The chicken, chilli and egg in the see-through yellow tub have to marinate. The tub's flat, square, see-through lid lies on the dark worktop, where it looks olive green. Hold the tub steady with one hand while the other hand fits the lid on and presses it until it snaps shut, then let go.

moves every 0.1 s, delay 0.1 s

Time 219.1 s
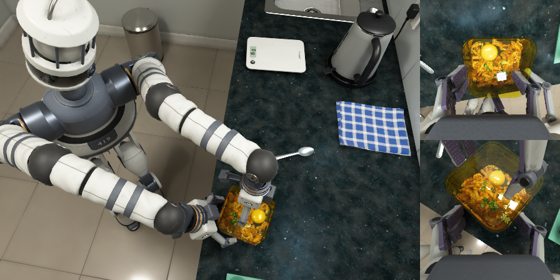C559 R508706310555581521535500406100e415645322 L523696318500600499463499407090e471642361

hold
hold
hold
hold
hold
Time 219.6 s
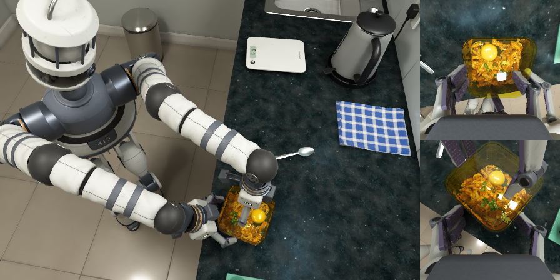C559 R508706310555581521535500406100e415645322 L523696318500600499463499407090e471642361

hold
hold
hold
hold
hold
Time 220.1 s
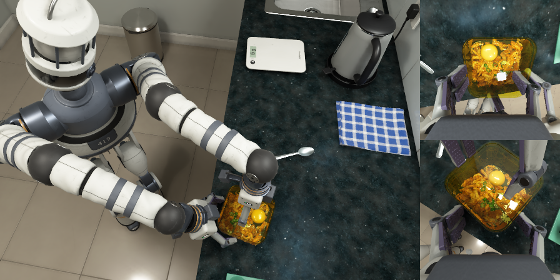C559 R508706310555581521535500406100e415645322 L523696318500600499463499407090e471642361

hold
hold
hold
hold
hold
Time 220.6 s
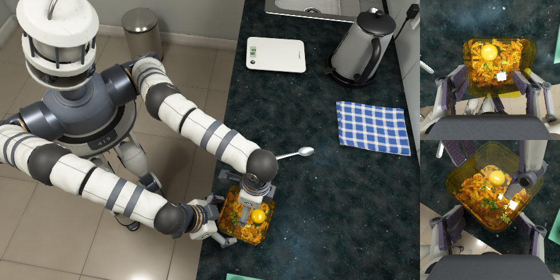C559 R508706310555581521535500406100e415645322 L523696318500600499463499407090e471642361

hold
hold
hold
hold
hold
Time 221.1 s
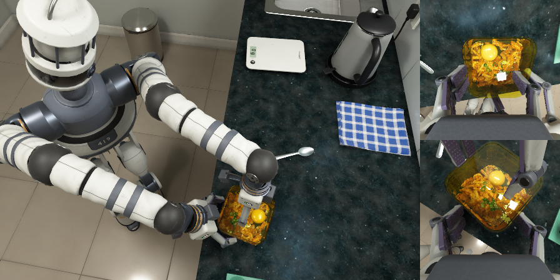C559 R508706310555581521535500406100e415645322 L523696318500600499463499407090e471642361

hold
hold
hold
hold
hold
